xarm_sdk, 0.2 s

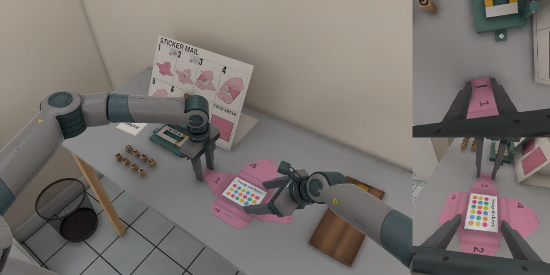R 587 -229 33, 23 66 -72, 94 -33 0, 93. L 652 -39 13, 0 0 -100, 94 -33 0, 45. Camera 34 -343 845, 65 30 -70, 33 -94 -10
right.set_servo_cartesian([586.6, -229.2, 32.7, -180.0, -44.1, 70.7])
right.set_gripper_position(620)
left.set_servo_cartesian([651.8, -39.4, 13.2, 179.8, -0.3, 70.8])
left.set_gripper_position(296)

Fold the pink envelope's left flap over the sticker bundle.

right.set_servo_cartesian([588.0, -229.2, 17.5, -179.9, -44.1, 71.1])
left.set_servo_cartesian([651.9, -39.3, 13.1, 179.8, -0.2, 70.7])
left.set_gripper_position(282)
